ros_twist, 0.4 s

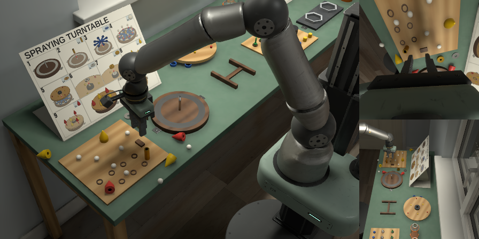R 319 -399 100, 0 0 -100, -17 -98 0, 32. Camera 882 282 978, -53 -49 -69, -68 73 1

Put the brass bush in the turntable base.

twist: {linear: {x: 0.052, y: 0.094, z: 0.001}, angular: {x: 0.00, y: 0.00, z: 0.00}}
gripper: {position: 0.032}
